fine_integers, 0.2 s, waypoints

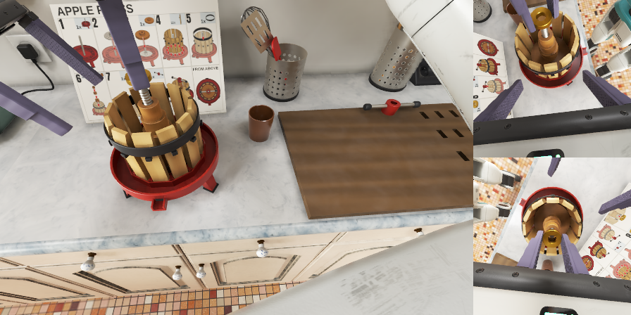R 498 20 264, 0 0 -100, 99 14 0, 39. L 530 130 219, -15 -48 -86, -96 29 0, 128. Base. Head -19 51. Camera 142 -25 449, 60 -21 -78, -33 -95 0
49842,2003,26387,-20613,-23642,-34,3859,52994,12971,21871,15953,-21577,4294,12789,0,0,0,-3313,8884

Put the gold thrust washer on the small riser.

49930,1984,25587,-20688,-23728,42,2876,52989,12977,21872,15954,-21576,4295,12789,0,7,-1,-3340,8885
